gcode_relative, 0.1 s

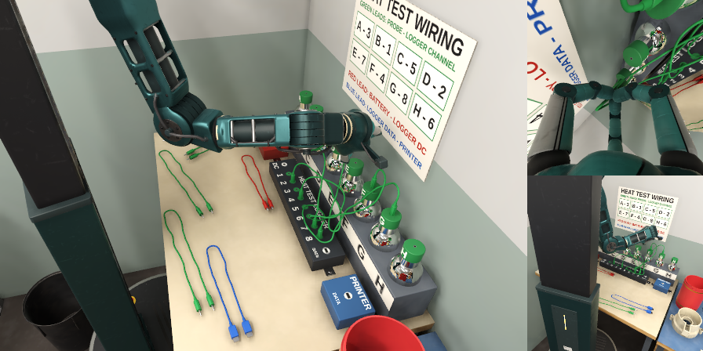R 505 -218 268, 59 43 -68, -78 51 -35, 0, tips 0 -10 138, 4 2 135, -9 5 138. Base. Camera -55 -745 797, 39 65 -65, 86 -51 1

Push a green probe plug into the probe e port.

G91 G1 X5.7 Y-1.6 Z-7.4 A0.0 B0.0 C0.0 S17.5
